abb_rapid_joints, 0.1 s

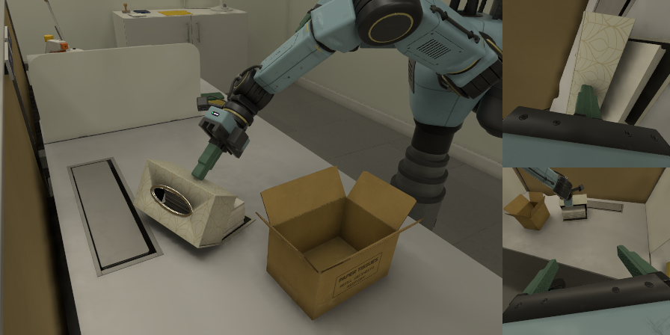R joints 72 37 -45 133 -103 75 16, 370 -18 1048, 37 74 -56, 93 -35 14, 110. L joints -52 138 19 97 63 -66 -145, 522 514 869, 33 70 -63, -26 -58 -77, 0. Torso joints 156. Camera 270 1095 1244, 21 -84 -50, -96 -26 3
T_ROB_R: MoveAbsJ [72.3,36.6,-45.0,132.7,-102.6,74.6,16.5], vmax, fine, tool0;
T_ROB_R: g_MoveTo 110.0;
T_ROB_L: MoveAbsJ [-52.1,138.3,19.5,96.6,62.6,-65.7,-145.3], vmax, fine, tool0;
T_ROB_L: g_MoveTo 0.0;
Set_torso [155.5];

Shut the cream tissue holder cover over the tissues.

T_ROB_R: MoveAbsJ [72.4,36.5,-45.1,132.5,-102.6,74.7,16.4], vmax, fine, tool0;
T_ROB_L: MoveAbsJ [-52.8,139.1,19.8,99.4,62.5,-66.8,-142.1], vmax, fine, tool0;
